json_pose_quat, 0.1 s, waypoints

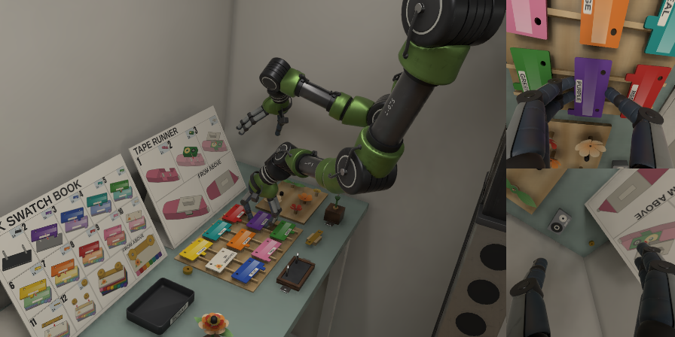R 617 -269 1031, 43 -4 -90, 53 82 22, 126, tips 0 -75 146, 12 74 147, -12 74 147. L 494 -59 846, 0 0 -100, 100 4 0, 41, tips 0 29 145, 12 -29 147, -12 -29 147. Base. Camera -7 1119 1675, 37 -81 -46, -88 -46 9
{"right": {"position": [0.617, -0.269, 1.031], "rotation": [0.217, 0.294, 0.929, 0.048], "gripper": 0.126, "thumb": [0.000, -0.075, 0.146], "index": [0.012, 0.074, 0.147], "middle": [-0.012, 0.074, 0.147]}, "left": {"position": [0.494, -0.059, 0.846], "rotation": [0.000, 0.695, 0.719, 0.001], "gripper": 0.041, "thumb": [0.000, 0.029, 0.145], "index": [0.012, -0.029, 0.147], "middle": [-0.012, -0.029, 0.147]}, "base": [0.000, 0.000, 0.000]}

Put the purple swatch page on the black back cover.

{"right": {"position": [0.617, -0.268, 1.032], "rotation": [0.220, 0.299, 0.927, 0.051]}, "left": {"position": [0.475, -0.044, 0.921], "rotation": [0.046, 0.694, 0.719, 0.005], "gripper": 0.027, "thumb": [0.000, 0.019, 0.143], "index": [0.012, -0.021, 0.145], "middle": [-0.012, -0.021, 0.145]}, "base": [0.001, -0.001, 0.000]}
